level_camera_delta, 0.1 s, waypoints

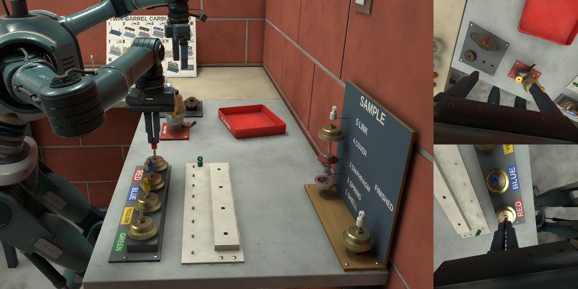R -153 394 918, 0 100 1, -100 0 -3, 4. L -119 299 1333, 0 100 0, 30 0 -96, 110. Base. Camera 504, 0 41 91, 100 0 0

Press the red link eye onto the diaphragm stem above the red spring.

R500512501500500500496 L500500500 B500500500
